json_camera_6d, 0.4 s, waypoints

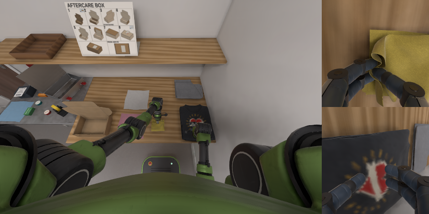R 256 164 879, 0 -17 98, 0 -98 -17, 30, tips 0 -24 145, 12 23 147, -12 23 147. L -28 128 1023, 0 48 88, 0 88 -48, 0, tips 0 3 145, 12 -5 147, -12 -6 147. Base. Head 0 60. Camera 975, 0 -50 -87
{"right": {"position": [0.256, 0.164, 0.879], "rotation": [-1.000, -0.002, 0.001, 0.002, -0.985, -0.175], "gripper": 0.030, "thumb": [0.000, -0.024, 0.145], "index": [0.012, 0.023, 0.147], "middle": [-0.012, 0.023, 0.147]}, "left": {"position": [-0.028, 0.128, 1.023], "rotation": [1.000, 0.003, 0.001, -0.002, 0.878, -0.479], "gripper": 0.000, "thumb": [0.000, 0.003, 0.145], "index": [0.012, -0.005, 0.147], "middle": [-0.012, -0.006, 0.147]}, "base": [0.000, 0.000, 0.000], "head": [0.001, 1.048]}

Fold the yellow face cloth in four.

{"right": {"position": [0.255, 0.164, 0.880], "rotation": [-1.000, -0.002, 0.001, 0.002, -0.985, -0.175], "gripper": 0.030, "thumb": [0.000, -0.024, 0.145], "index": [0.012, 0.023, 0.147], "middle": [-0.012, 0.023, 0.147]}, "left": {"position": [-0.028, 0.110, 1.036], "rotation": [1.000, 0.003, 0.003, -0.002, 0.911, -0.412], "gripper": 0.013, "thumb": [0.000, 0.015, 0.145], "index": [0.012, -0.014, 0.147], "middle": [-0.012, -0.014, 0.146]}, "base": [0.000, 0.000, 0.000], "head": [-0.001, 1.048]}
